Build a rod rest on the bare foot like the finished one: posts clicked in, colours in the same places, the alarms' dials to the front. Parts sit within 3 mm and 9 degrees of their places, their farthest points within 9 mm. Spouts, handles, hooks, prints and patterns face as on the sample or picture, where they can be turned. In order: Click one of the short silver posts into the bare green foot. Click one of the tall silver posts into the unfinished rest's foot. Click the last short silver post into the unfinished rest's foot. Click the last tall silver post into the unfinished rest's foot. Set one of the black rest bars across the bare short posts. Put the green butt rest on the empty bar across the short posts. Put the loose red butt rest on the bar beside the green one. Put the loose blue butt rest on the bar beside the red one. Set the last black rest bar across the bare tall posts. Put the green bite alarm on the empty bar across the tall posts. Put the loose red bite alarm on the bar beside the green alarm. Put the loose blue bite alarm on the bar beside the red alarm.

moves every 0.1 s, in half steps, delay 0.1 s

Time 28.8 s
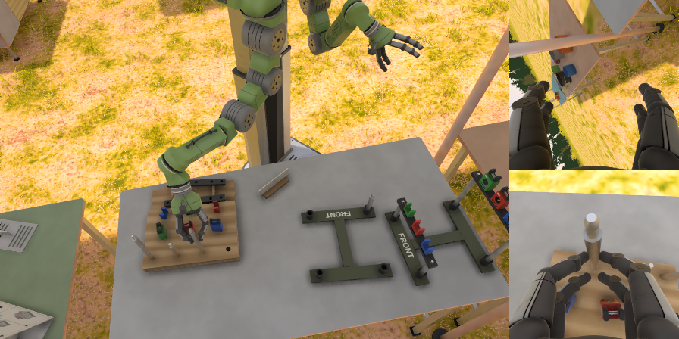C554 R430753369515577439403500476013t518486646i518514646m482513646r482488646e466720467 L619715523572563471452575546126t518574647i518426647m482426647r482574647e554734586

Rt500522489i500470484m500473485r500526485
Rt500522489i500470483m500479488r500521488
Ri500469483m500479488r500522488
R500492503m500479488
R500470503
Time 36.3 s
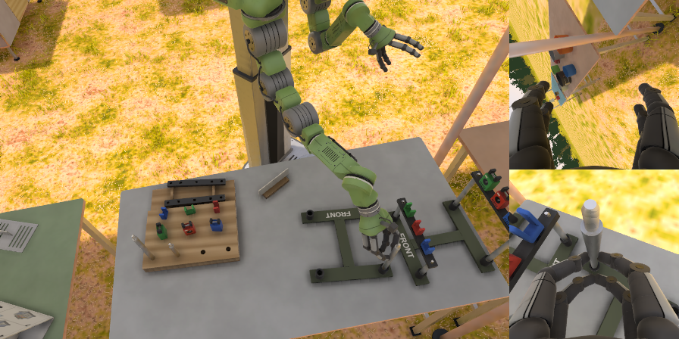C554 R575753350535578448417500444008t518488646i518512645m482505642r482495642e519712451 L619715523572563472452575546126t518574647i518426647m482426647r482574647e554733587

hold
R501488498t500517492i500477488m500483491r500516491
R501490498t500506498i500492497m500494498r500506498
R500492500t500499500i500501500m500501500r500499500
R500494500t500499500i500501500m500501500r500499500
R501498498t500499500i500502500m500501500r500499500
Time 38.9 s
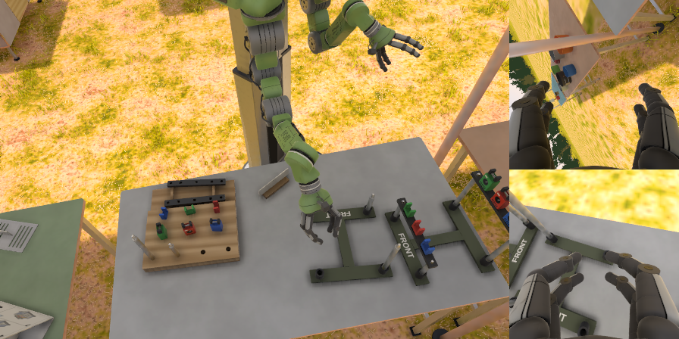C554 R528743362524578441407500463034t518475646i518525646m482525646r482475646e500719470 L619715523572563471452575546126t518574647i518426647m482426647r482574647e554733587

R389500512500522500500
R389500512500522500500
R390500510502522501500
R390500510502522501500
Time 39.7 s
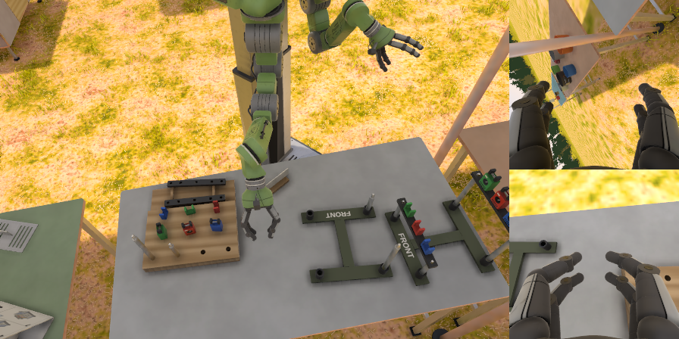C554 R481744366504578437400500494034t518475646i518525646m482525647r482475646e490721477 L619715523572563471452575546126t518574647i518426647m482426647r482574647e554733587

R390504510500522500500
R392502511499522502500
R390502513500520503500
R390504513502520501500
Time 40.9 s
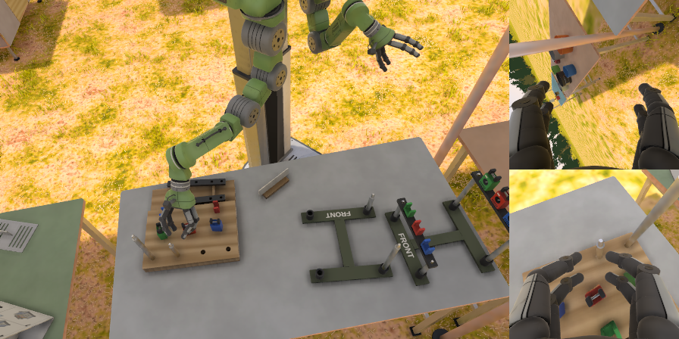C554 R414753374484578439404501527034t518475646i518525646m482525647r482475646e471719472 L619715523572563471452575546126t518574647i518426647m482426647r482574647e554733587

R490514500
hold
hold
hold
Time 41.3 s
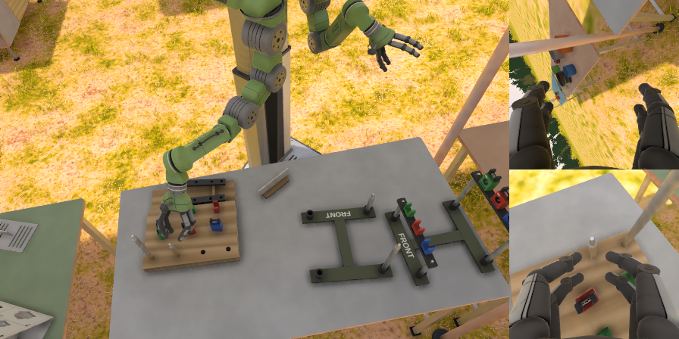C554 R412756373483578439404500527034t518475646i518525646m482525647r482475646e469720471 L619715523572563471452575546126t518574647i518426647m482426647r482574647e554733587

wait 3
R502498501
hold
hold
R498514486
R495530474500502500500
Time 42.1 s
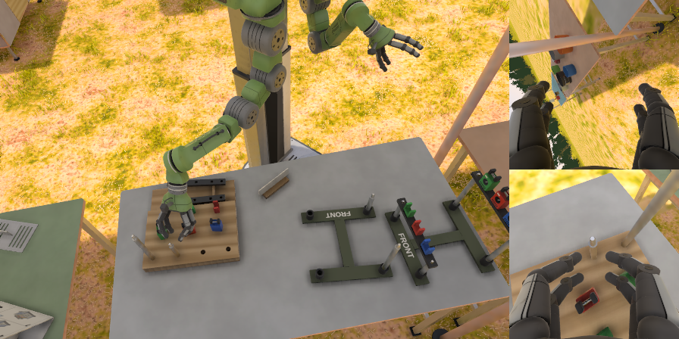C554 R412756373483578439404500527034t518475646i518525646m482525647r482475646e469720471 L619715523572563471452575546126t518574647i518426647m482426647r482574647e554733587

R494534471
R495524476
R498512489
R500502500
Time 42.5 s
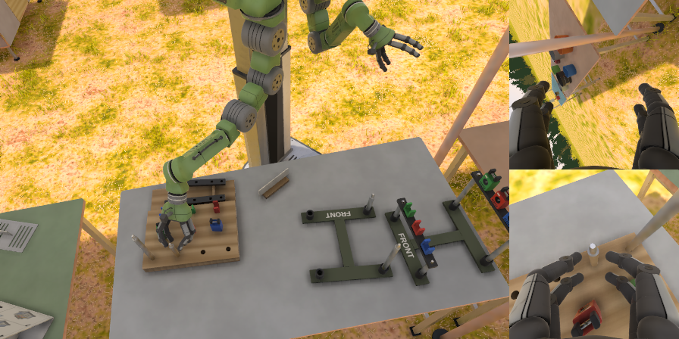C554 R410763367483578440404500528034t518475646i518525646m482525647r482475646e467720467 L619715522572563471452575546126t518574647i518426647m482426647r482574647e554733587

hold
hold
R499500502t500502500i500498500m500497500r500502500
R499504502t500508500i500492500m500492500r500507500
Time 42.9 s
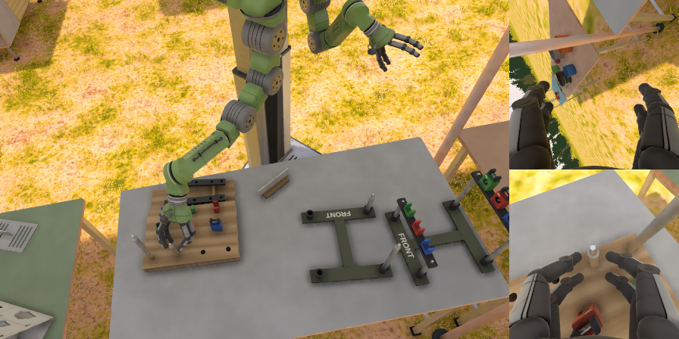C554 R410763367482578439404500528034t518475646i518525646m482525647r482475646e467720467 L619715523572563471452575545126t518574647i518426647m482426647r482574647e554733587

R499502502502498501500t500512500i500488500m500488500r500511500
Rt500512500i500488500m500488500r500511500
R500496503500500500500t500502499i500496499m500496499r500503499
Rt500509496i500486494m500486494r500513495
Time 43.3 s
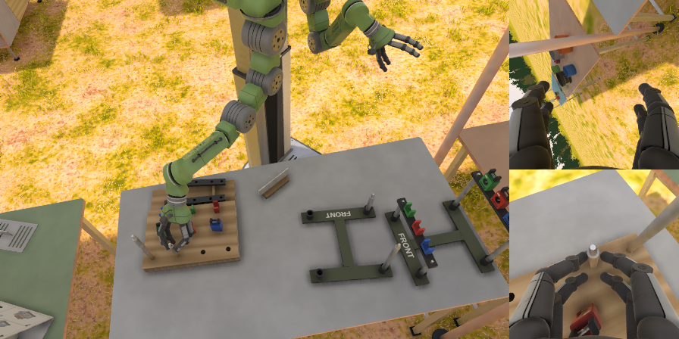C554 R410764367483578440404500527014t518486647i518515647m482515647r482484646e467720467 L619715523572563471452575546126t518574647i518426647m482426647r482574647e554733587

Rt500517492i500475487m500477488r500523489
Rt500523489i500470483m500471483r500529484
Ri500470483m500478487r500522487
Rt500522489i500469483m500478487r500522487
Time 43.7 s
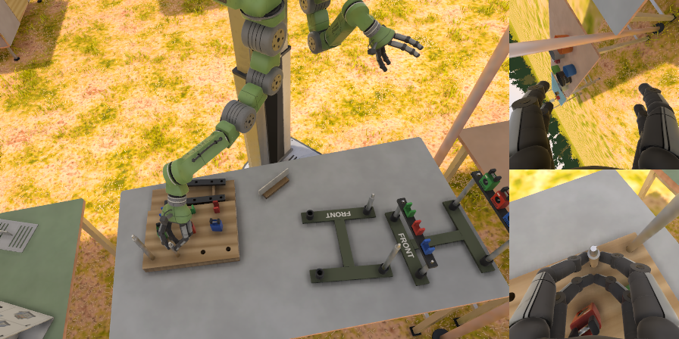C554 R410764367483578440404500528009t518488645i518513645m482505642r482494642e467720467 L619715523572563471452575546126t518574647i518426647m482426647r482574647e554733587

R500494503t500521489
R500470503
R502444501
R508432503500496500500
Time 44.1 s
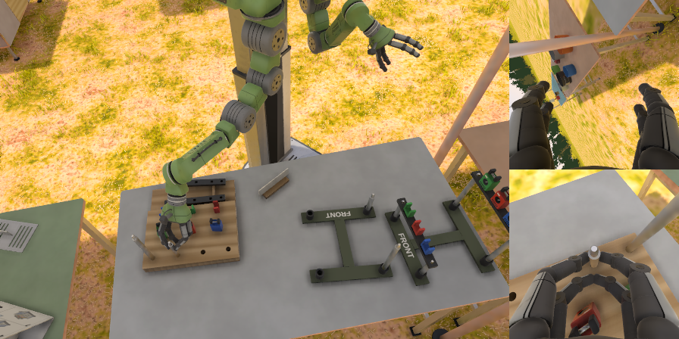C554 R410762367483578440404500527009t518488645i518513645m482504642r482494642e467719467 L619715523572563471452575546126t518574647i518426647m482426647r482574647e554733587

R522434507500490500500
R551442516500482500500
R579452521500472500500
R594464525500464500500
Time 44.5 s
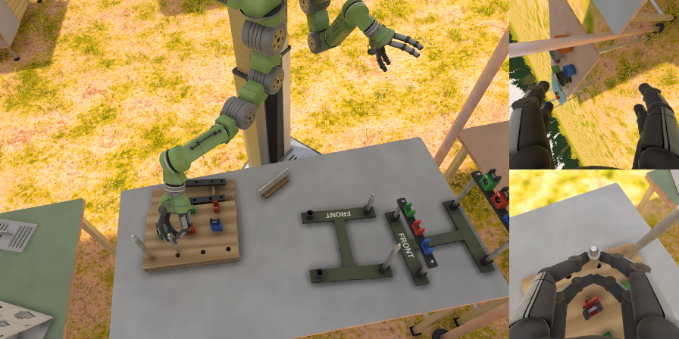C554 R415748369487578439402500521009t518488645i518513645m482504642r482494642e468716468 L619715523572563472452575546126t518574647i518426647m482426647r482574647e554733587

R601478525501460498500
R595492523501458498500
R588500523501458498500
R583504522500458497500
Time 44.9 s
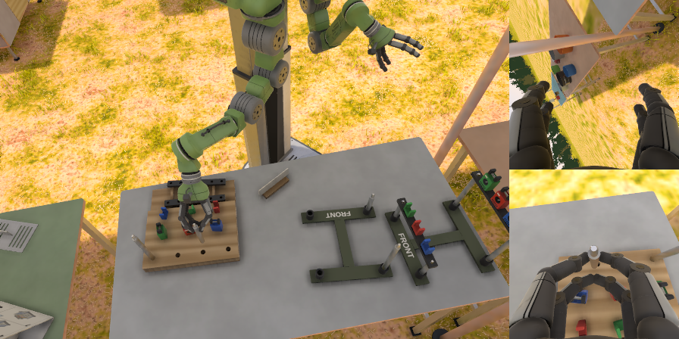C554 R436743373503578437400499494009t518488645i518513645m482504642r482494642e475717474 L619715523572563472452575545126t518574647i518426647m482426647r482574647e554733587

R582504521500458497500
R580508520501458498500
R578508519500458500500
R578510519500458500500
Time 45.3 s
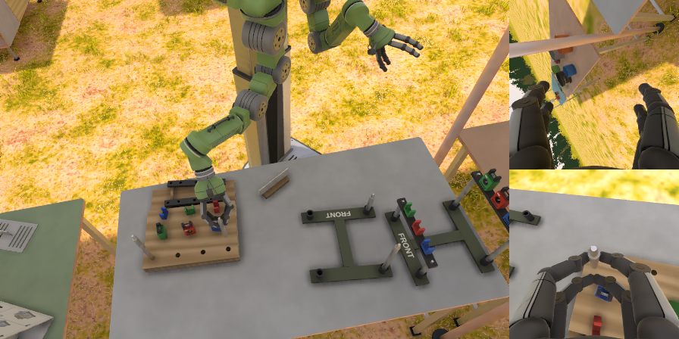C554 R453744378521578441406500465009t518488645i518513645m482504642r482494642e478718477 L619715523572563472452575546126t518574647i518426647m482426647r482574647e554733587

R576510519501458498500
R576512519501458498500
R577510517500460497500
R580510517500460497500
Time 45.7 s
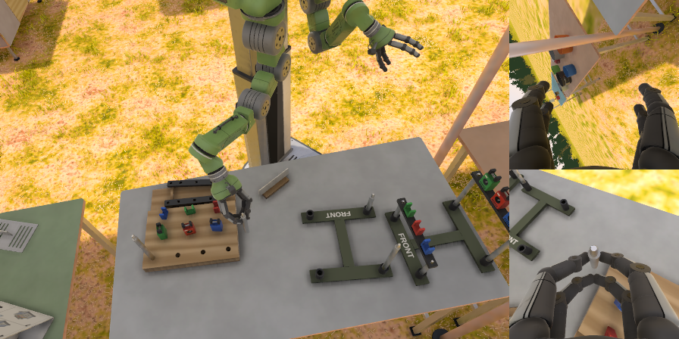C554 R469747381538578450421499439009t518488645i518513645m482504642r482494642e481718478 L619715523572563471452575546126t518574647i518426647m482426647r482574647e554733587

R580510520501458498500
R581510518500458500500
R584508518500460500500
R590510520501460498500
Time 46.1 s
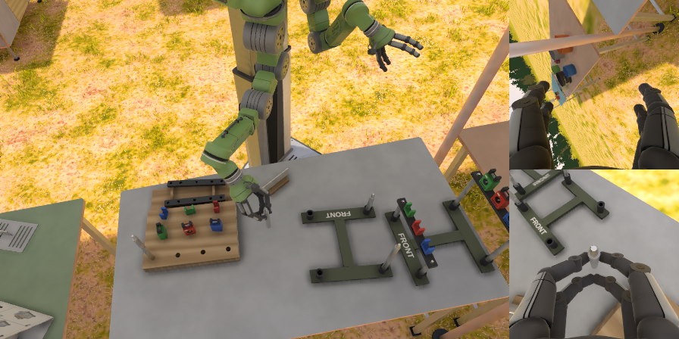C554 R487749385551578463442500419009t518488645i518513645m482504642r482494642e483718478 L619715523572563471452575546126t518574647i518426647m482426647r482574647e554733587

R596508522501460498500
R603506522500462500500
R603504522500466500500
R586504519501474498500
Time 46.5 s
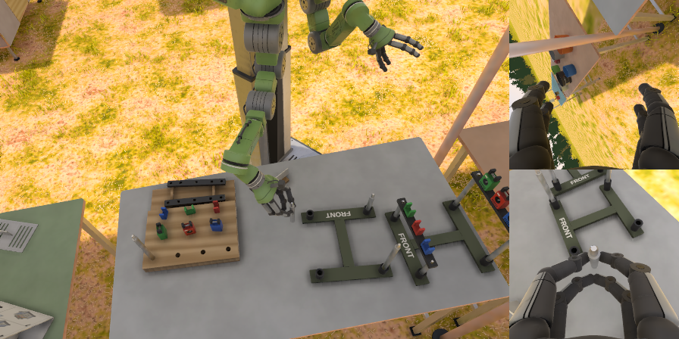C554 R507751389559578480467500406009t518488645i518513645m482504642r482494642e487717476 L619715523572563471452575546126t518574647i518426647m482426647r482574647e554733587

R561502516500482497500
R532502511
Re504524495
R499498502500500500500
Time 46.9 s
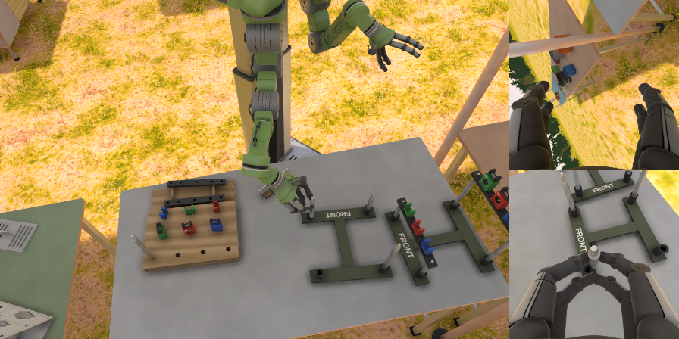C554 R521752393562578488481500402009t518488645i518513645m482504642r482494642e491717476 L619715523572563471452575546126t518574647i518426647m482426647r482574647e554733587

hold
hold
hold
hold
hold
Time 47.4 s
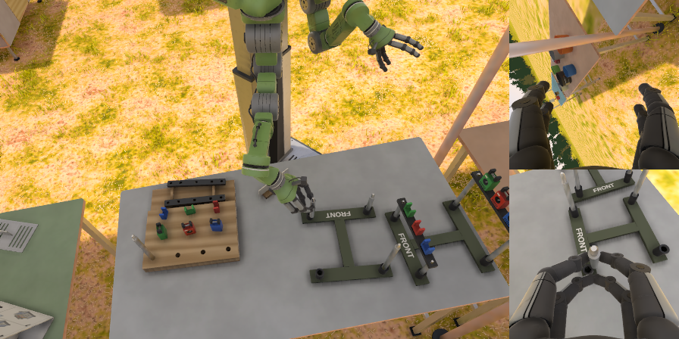C554 R521752393562578488481500402009t518488645i518513645m482504642r482494642e491719475 L619715523572563471452575546126t518574647i518426647m482426647r482574647e554733587

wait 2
R498500516499500502500
R497500528498500503500
R497502528
R497504518
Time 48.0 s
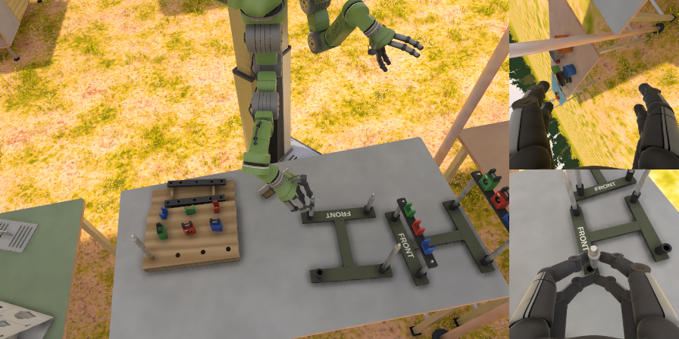C554 R521752395561578487481499402009t518488645i518513645m482504642r482494642e491719478 L619715522572563472452575546126t518574647i518426647m482426647r482574647e554733587

R498508509
R498512503
R499516502
R499518502
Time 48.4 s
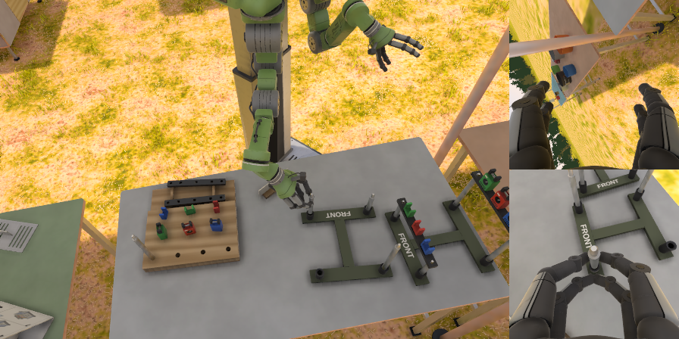C554 R521754397560579487481499402009t518488645i518513645m482504642r482494642e491720480 L619715523572563471452575546126t518574647i518426647m482426647r482574647e554733587

R500522503
R500528503
R500530503
R500530500
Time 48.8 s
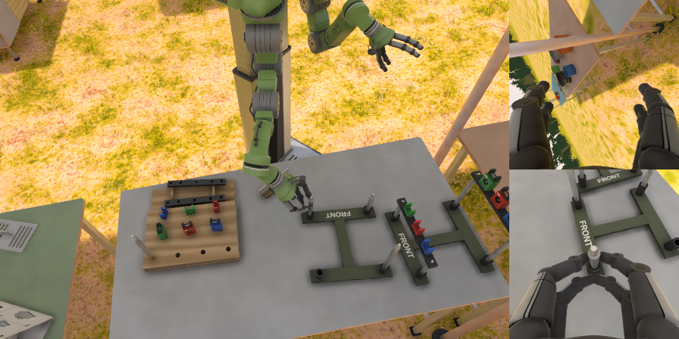C554 R521760397560579488481499402009t518488645i518513645m482504642r482494642e491722481 L619715523572563471452575546126t518574647i518426647m482426647r482574647e554733587

R500530500502500504500
R498530503504500505500
R499530504505500504500
hold
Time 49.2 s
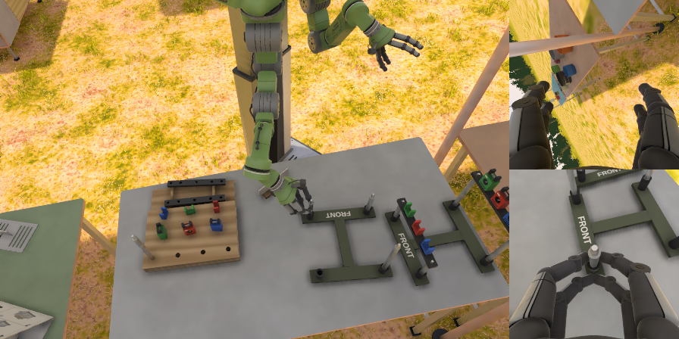C554 R521763397560579487481499402009t519488645i518513645m482504642r482494642e491723480 L619715523572563471452575545126t518574647i518426647m482426647r482574647e554733587

hold
R500508503503500502500
R500496503502500501500
R500490503500500500500
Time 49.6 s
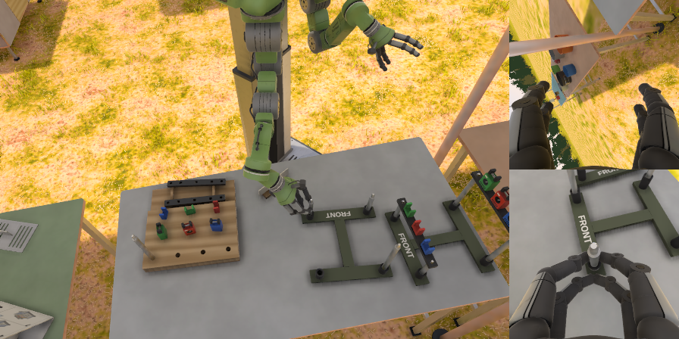C554 R521764397560579488481499402009t519488645i518513645m482504642r482494642e491723480 L619715523572563471452575545126t518574647i518426647m482426647r482574647e554733587

R499486502
R499486502
hold
Re500512500
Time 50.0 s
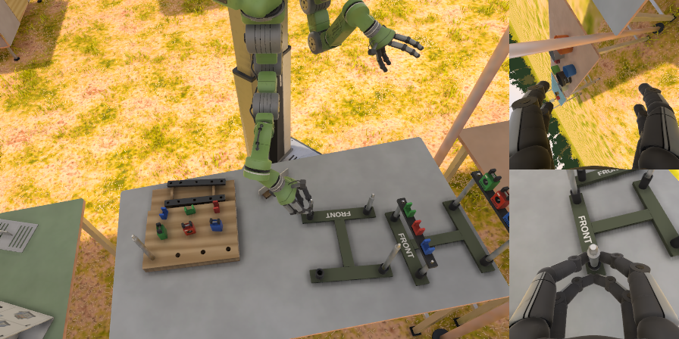C554 R521763397560579488481500402009t518488646i518513645m482504642r482494642e491723481 L619715522572563472452575546126t518574647i518426647m482426647r482574647e554733587

Re500514500
hold
hold
R499492504t500517492i500476488m500483491r500517491
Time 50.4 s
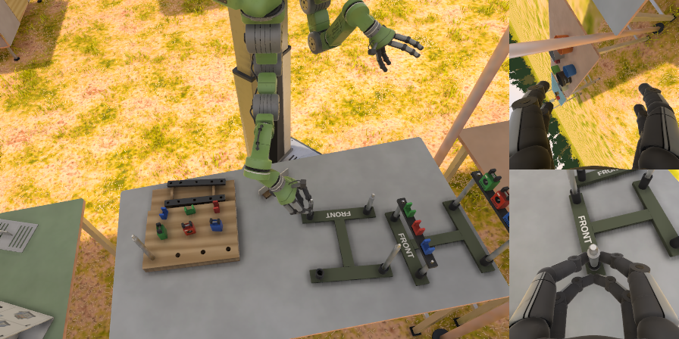C554 R521763397560579488481500402009t518488646i518513646m482504642r482494642e491724481 L619715522572563472452575546126t518574647i518426647m482426647r482574647e554733587

R499494504t500506498i500491497m500494498r500506498
R499496504t500499500i500501500m500501500r500499500
R498498503t500499500r500499500
R498502503t500499499i500502499m500501499r500499499
R499506504t500499499i500502499m500502499r500498499
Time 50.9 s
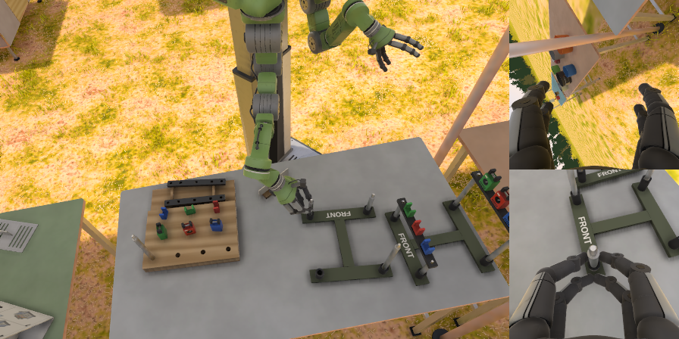C554 R521762397560579488481499402013t518485646i518514646m482506643r482492643e491724481 L619715523572563471452575546126t518574647i518426647m482426647r482574647e554733587

Rt500495500i500506500m500508501r500494501
Rt500490501i500510501m500514503r500487503
R499500502m500515504r500487504
Rm500512503r500489503
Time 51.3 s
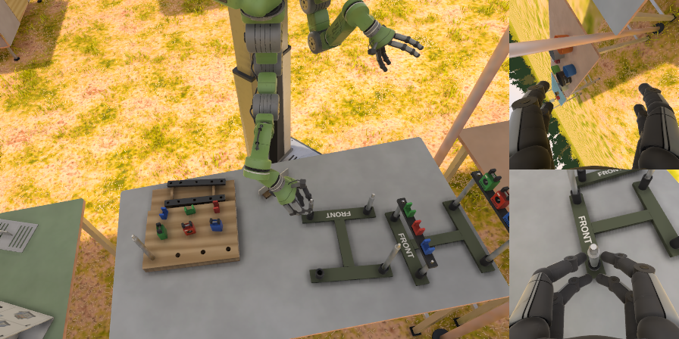C554 R521763397560579488481499402023t518481646i518519646m482512643r482487644e491725481 L619715523572563471452575546126t518574647i518426647m482426647r482574647e554733587

hold
Rm500504501r500496500
Rr500498500
hold
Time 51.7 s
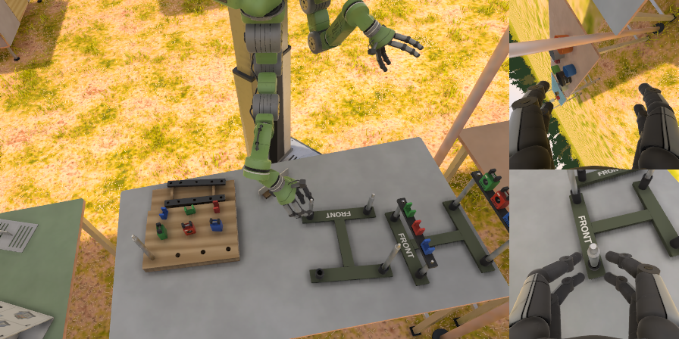C554 R520763397560579488481499402034t518475647i518525646m482524646r482476646e491725481 L619715523572563471452575546126t518574647i518426647m482426647r482574647e554733587

hold
R482478507
R463456510500502500500
R441448506500510500500
R422452501500520500500
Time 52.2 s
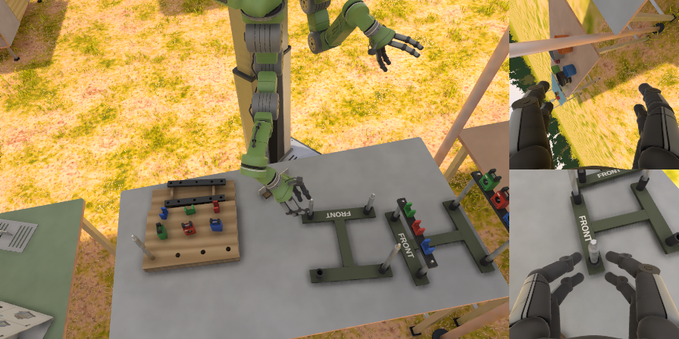C554 R517759398560579487480499402034t518475647i518525646m482525647r482475646e490723481 L619715523572563471452575546126t518574647i518426647m482426647r482574647e554733587

R408460493498528499500e481492506 Le500498500
R400470490500534500500e480496503
R401478486500538500500e480496503
R405484484500540500500e482496501
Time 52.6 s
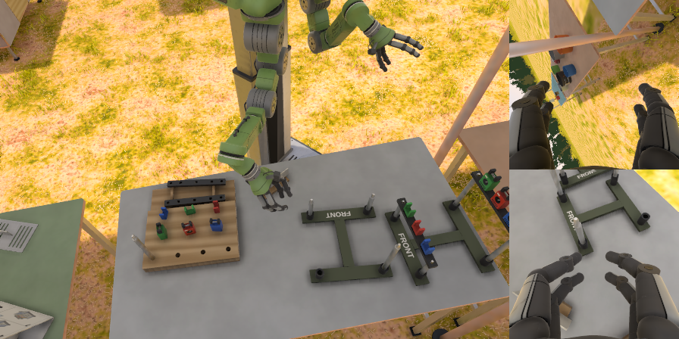C554 R498751396557579476462499407034t518475647i518525646m482525647r482475646e487720482 L619715523572563471452575546126t518574647i518426647m482426647r482574647e554733587

R409488485500540500500e483502502 Le500498500
R415490487500538500500
R421492486498540499500
R422494484499540502500
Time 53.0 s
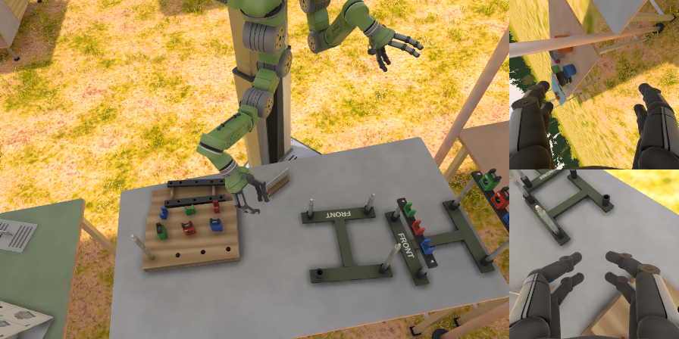C554 R479748393549578461437500422034t518475647i518525646m482525647r482475646e483720482 L619715523572563471452575546126t518574647i518426647m482426647r482574647e554733587

R425494484499540502500
R426494485500540500500
R429496485500540500500
R428498483499540502500
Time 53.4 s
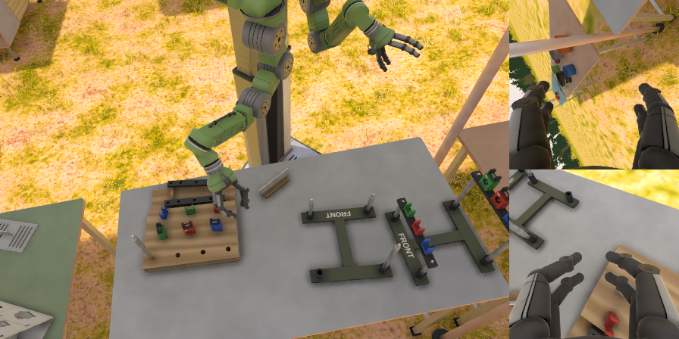C554 R462747389536578448418500443034t518475647i518525646m482525647r482475646e480721482 L619715523572563471452575546126t518574647i518426647m482426647r482574647e554733587

R429498485499540502500
R428496483499540502500
R429498485499540502500
R428496483499540502500
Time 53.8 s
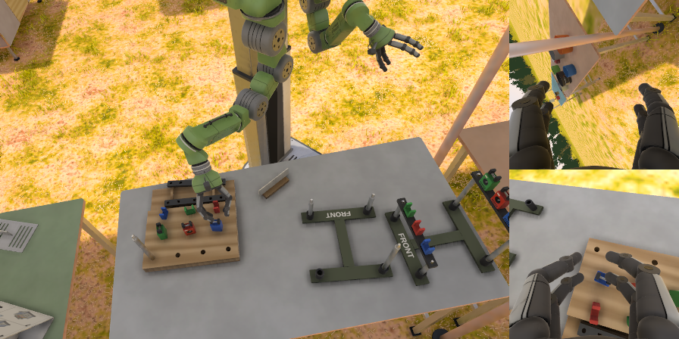C554 R446747385520578440405500469034t518475647i518525646m482525647r482475646e478721481 L619715523572563471452575546126t518574647i518426647m482426647r482574647e554733587

R426498482500540500500
R423498480500540500500
R421496479499540502500
R418496479499540502500
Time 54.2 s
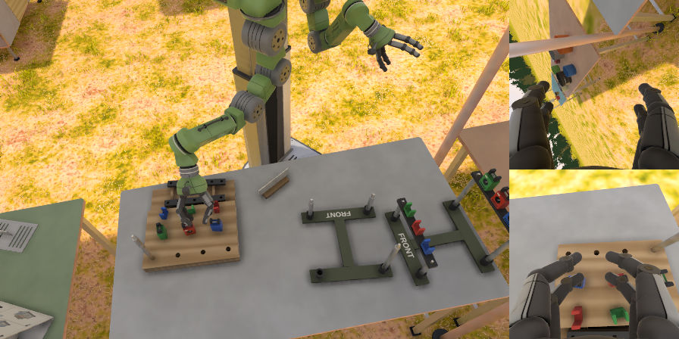C554 R429747380502578437400501497034t518475647i518525646m482525647r482475646e474720477 L619715523572563471452575546126t518574647i518426647m482426647r482574647e554733587

R411496479499540502500
R407496478499540502500
R402492477499538502500
R405490477499532502500
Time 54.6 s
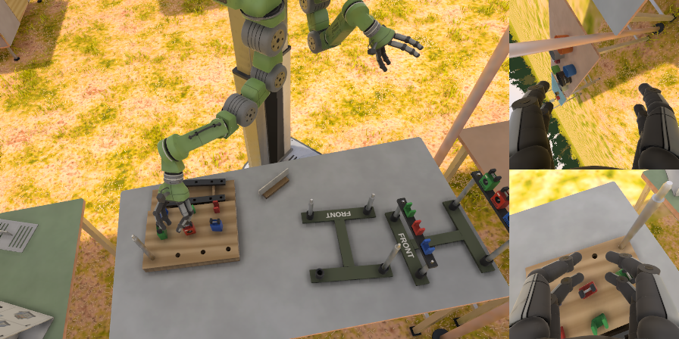C554 R410746376484578439403501526034t518475647i518525646m482525647r482475646e467717471 L619715523572563471452575546126t518574647i518426647m482426647r482574647e554733587

R424490481499524502500
R451492488499514502500
R476496495500508503500
hold
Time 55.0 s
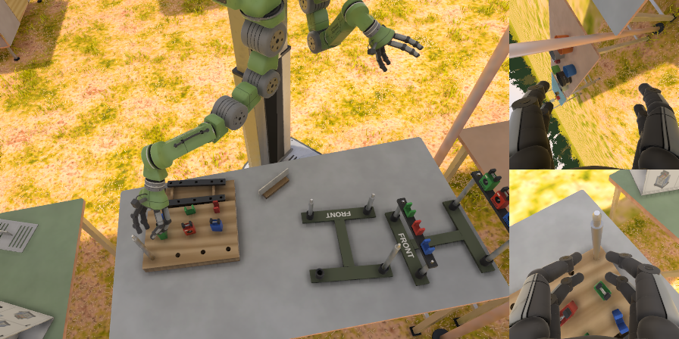C554 R393745372474577442409501542034t518475647i518525646m482525647r482475646e460712464 L619715523572563471452575546126t518574647i518426647m482426647r482574647e554733587

R500496500
hold
hold
R502500501
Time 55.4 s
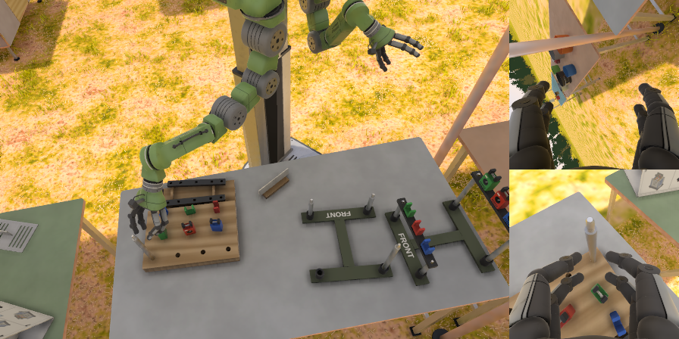C554 R392744371472577443410500544034t518475647i518525646m482525647r482475646e459712464 L619715523572563471452575545126t518574647i518426647m482426647r482574647e554733587

hold
hold
R503498502
R504498501
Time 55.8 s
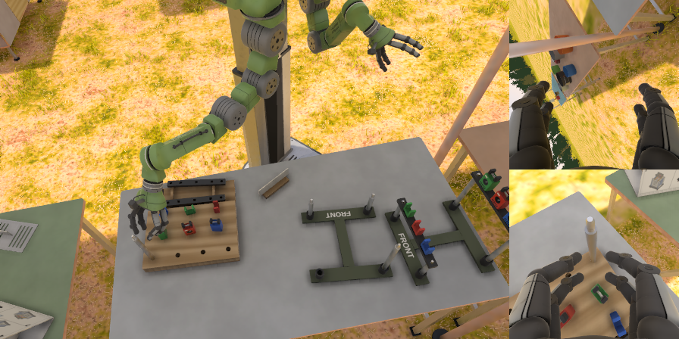C554 R392745371472577443410500544034t518475647i518525646m482525647r482475646e459712464 L619715523572563471452575546126t518574647i518426647m482426647r482574647e554733587

hold
R502496501
hold
hold
R494516488500500497500
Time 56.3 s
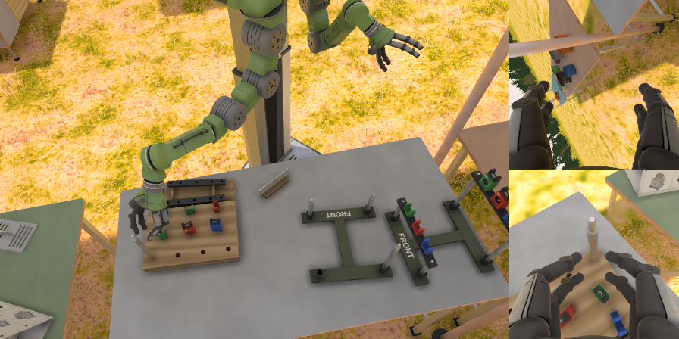C554 R392745371472577443410500544034t518475647i518525646m482525647r482475646e460712464 L619715523572563471452575546126t518574647i518426647m482426647r482574647e554733587

R488532473
R487534470
R490526477
R496512489
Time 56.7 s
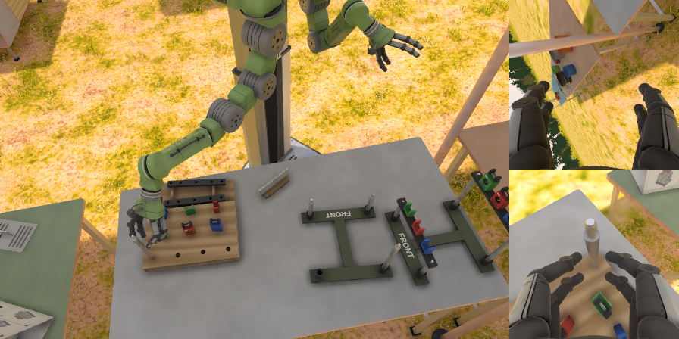C554 R390750366473578443410501544034t518475647i518525646m482525647r482475646e457711460 L619715523572563471452575546126t518574647i518426647m482426647r482574647e554733587

R500502500
hold
hold
hold
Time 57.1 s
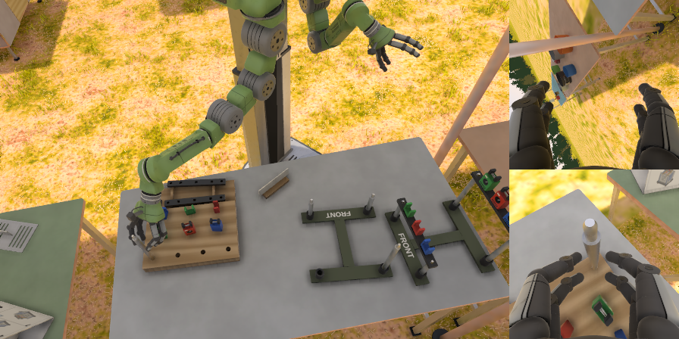C554 R390752365473578443410501544034t518475647i518525646m482525647r482475646e457711459 L619715523572563471452575545126t518574647i518426647m482426647r482574647e554733587

hold
R500500500
hold
R499498502
hold
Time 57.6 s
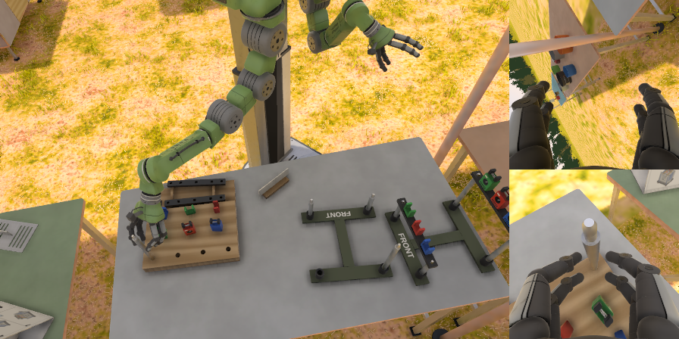C554 R389752365473578443410501544034t518475647i518525646m482525647r482475646e456711459 L619715523572563471452575546126t518574647i518426647m482426647r482574647e554733587

hold
hold
R503498502502500501500t500506500i500495500m500494500r500505500
R503500502t500512500i500489500m500489500r500511500
Rt500513500i500488500m500488500r500511500
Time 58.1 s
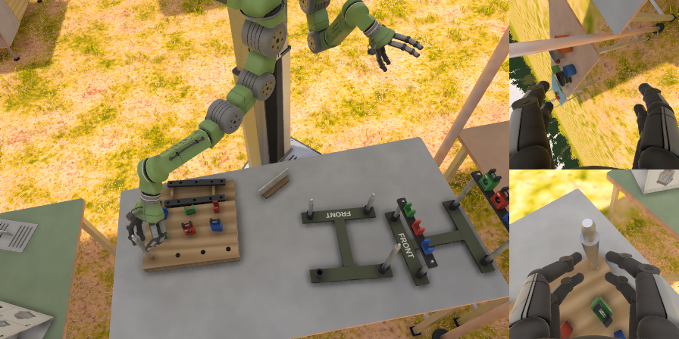C554 R389752365473578443410500544033t518476647i518524646m482524647r482476646e456711459 L619715523572563471452575546126t518574647i518426647m482426647r482574647e554733587

Rt500502500i500495500m500495500r500505500
Rt500507497i500490496m500489496r500510496
Rt500515493i500479490m500479490r500520491
Rt500524488i500469483m500469482r500531483
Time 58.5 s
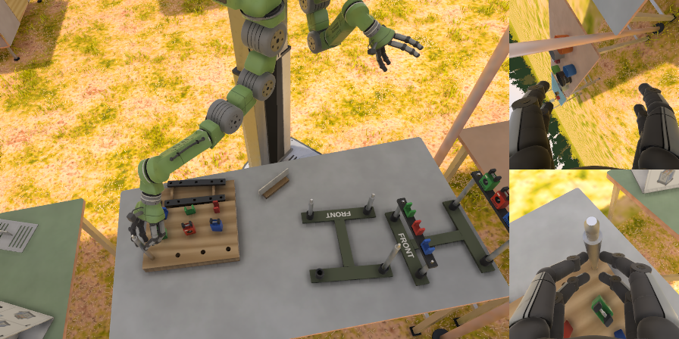C554 R389752365473578444410500544014t518485647i518515646m482513646r482486646e457711459 L619715523572563471452575546126t518574647i518426647m482426647r482574647e554733587

Rt500523488i500469483m500475485
Rt500522489m500478487r500522487
Rt500521490i500470484r500521488
Rm500479488r500520489
Rt500520490i500472485
Rt500519490m500480489r500519489
R502496504t500519491i500473486m500481490r500518490
Rt501518491i500474487m500482490
